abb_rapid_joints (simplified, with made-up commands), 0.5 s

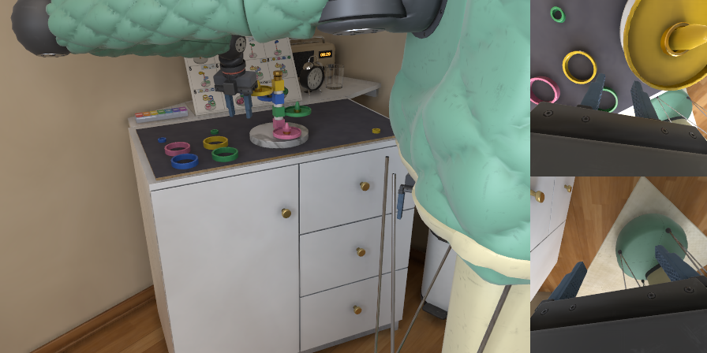R joints 34 42 -79 119 -130 82 -72, 441 -82 656, -14 10 -98, -56 -83 0, 110. L joints 77 69 -93 116 75 -67 19, 689 380 916, 18 -10 -98, -50 -87 0, 43. Torso joints 729. Camera -634 472 1329, 90 -11 -42, -13 -99 -3
T_ROB_R: MoveAbsJ [34.2,41.8,-79.2,119.0,-129.7,81.8,-71.8], v10, fine, tool0;
T_ROB_R: g_MoveTo 110.0;
T_ROB_L: MoveAbsJ [76.8,69.4,-92.6,116.0,74.6,-67.1,19.4], v10, fine, tool0;
T_ROB_L: g_MoveTo 42.8;
Set_torso [729.1];

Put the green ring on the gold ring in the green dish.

T_ROB_R: MoveAbsJ [34.2,41.9,-79.2,119.2,-129.7,81.8,-71.8], v10, fine, tool0;
T_ROB_L: MoveAbsJ [79.2,62.2,-94.7,96.2,83.4,-73.7,-13.1], v300, fine, tool0;
